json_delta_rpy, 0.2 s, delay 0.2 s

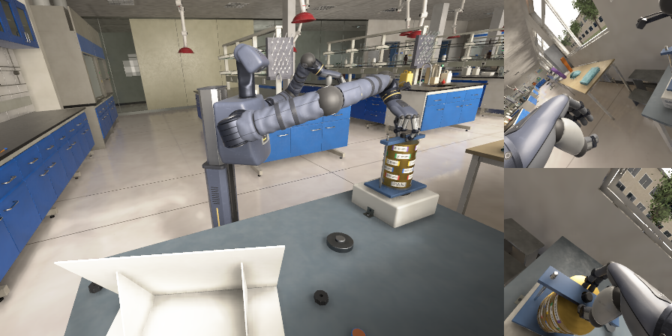R 659 -25 306, 2 -2 -100, 61 -79 3, 28, tips 14 24 124, 24 66 126, 6 67 125, -10 43 55, -22 42 50. L 420 345 427, 26 5 -97, -94 -21 -26, 24, tips 15 -27 124, 21 -66 126, 4 -66 125, -13 -67 122, -27 -69 109. Base. Camera 401 -1042 574, -29 88 -38, 95 30 -5

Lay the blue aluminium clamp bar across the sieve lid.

{"right": {"position": {"x": 0.2, "y": 0.2, "z": -1.0}, "grip": 0.14}, "left": {"index": {"index_x": 0.0, "index_y": -1.0, "index_z": 0.0}}}
